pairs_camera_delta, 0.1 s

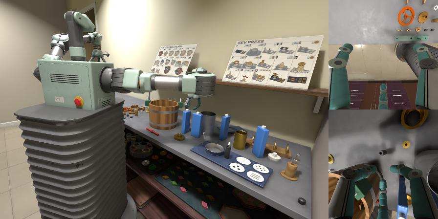R 178 -16 1027, -12 80 59, 18 60 -78, 37, tips 0 -26 146, 23 13 146, -23 13 146. L -561 -353 1287, -4 96 28, 97 11 -22, 142, tips 0 82 147, 71 -41 147, -71 -41 147. Base. Camera 1213, 4 -96 -28

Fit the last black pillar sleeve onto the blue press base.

R: position x=+7 y=+15 z=+35 rotation rx=+0.0 ry=-3.2 rz=-1.4 grip=+1 thumb thumb_x=+0 thumb_y=+0 thumb_z=+0 index index_x=+0 index_y=+0 index_z=+0 middle middle_x=+0 middle_y=+0 middle_z=+0 | L: position x=+0 y=+0 z=+0 rotation rx=-0.1 ry=+0.0 rz=-0.1 | base forward=+0 left=+0 turn_left=+0.0
